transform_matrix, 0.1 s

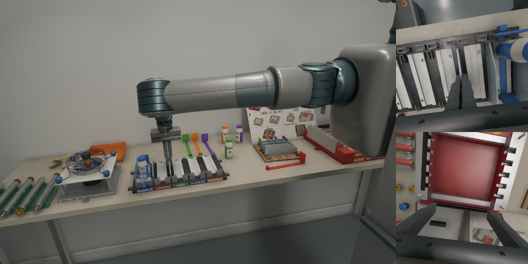R 602 -302 168, 0 0 -100, 0 100 0, 128. L 452 644 68, 0 0 -100, 1 100 0, 3. Base. Camera -518 655 601, 91 -15 -38, -18 -98 -6
right matrix: -1.000 0.000 -0.001 0.602 0.000 1.000 0.002 -0.302 0.001 0.002 -1.000 0.168; gripper: 0.128
left matrix: -1.000 0.005 0.001 0.452 0.005 1.000 -0.001 0.644 -0.001 -0.001 -1.000 0.068; gripper: 0.003
base: 0.000 0.000 0.000

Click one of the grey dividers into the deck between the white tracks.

right matrix: -1.000 0.000 -0.002 0.604 0.000 1.000 -0.001 -0.299 0.002 -0.001 -1.000 0.169
left matrix: -1.000 0.006 0.002 0.452 0.006 1.000 -0.009 0.644 -0.002 -0.009 -1.000 0.067; gripper: 0.016
